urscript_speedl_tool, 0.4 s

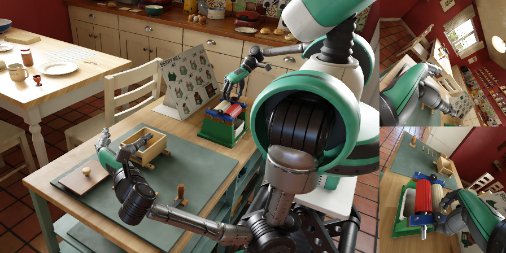R 225 584 1218, -8 100 -4, -86 -9 -51, 43, tips 17 15 125, 24 73 125, 7 73 125, -10 41 66, -21 39 60. L -137 415 621, 23 -8 97, 96 -12 -24, 96, tips 15 12 123, 21 -106 124, 4 -106 125, -13 -107 122, -28 -104 102. Base. Camera 738, 3 52 85, 100 -5 0

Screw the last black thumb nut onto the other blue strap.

speedl(in_tool([0.014, 0.007, -0.001, 0.00, 0.00, 0.00]), a=5) # right
rq_move(181) # right
set_thumb([-0.003, 0.011, -0.001]) # right
set_index([0.000, 0.000, 0.000]) # right
set_middle([0.000, 0.000, 0.000]) # right
set_ring([0.000, 0.000, 0.000]) # right
set_little([0.000, 0.000, 0.000]) # right
speedl(in_tool([0.000, 0.000, 0.000, 0.00, 0.00, 0.00]), a=5) # left
rq_move(0) # left
set_thumb([0.000, 0.000, 0.000]) # left
set_index([0.000, 0.000, 0.000]) # left
set_middle([0.000, 0.000, 0.000]) # left
set_ring([0.000, 0.000, 0.000]) # left
set_little([0.000, 0.000, 0.000]) # left
set_base([0.000, 0.000, 0.000])
